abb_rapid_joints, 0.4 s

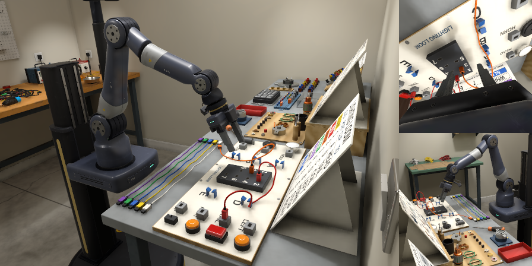R joints -3 26 86 2 42 11, 590 36 116, 43 5 -90, 13 99 11, 56. Torso joints 440. Base. Camera 924 -781 511, -46 81 -37, 88 48 -6
MoveAbsJ [-3.4,26.5,86.1,1.8,41.7,11.3], vmax, fine, tool0;
g_MoveTo 55.9;
Set_torso [439.6];
Set_base [0.0,0.0,0.0];

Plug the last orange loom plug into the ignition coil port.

MoveAbsJ [-4.6,27.1,79.8,8.3,59.4,20.2], vmax, fine, tool0;
g_MoveTo 66.4;
Set_base [0.0,-0.1,0.0];
